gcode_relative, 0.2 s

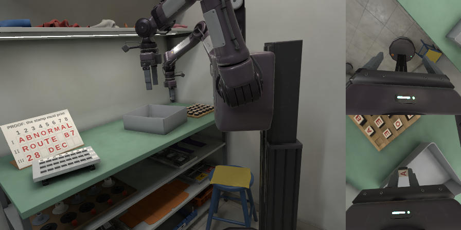R 392 -620 154, 0 0 -100, -41 91 0, 26. L 376 8 344, 0 0 -100, 0 -100 0, 110. Base. Camera 176 896 469, 14 -95 -27, -99 -12 -8

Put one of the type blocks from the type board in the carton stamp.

T1 G91 G1 X-0.7 Y-0.7 Z-0.1 A0.0 B0.0 C0.0 S19.6
T2 G91 G1 X-0.8 Y-1.0 Z0.3
M100 (base) 2.3 2.4 0.9
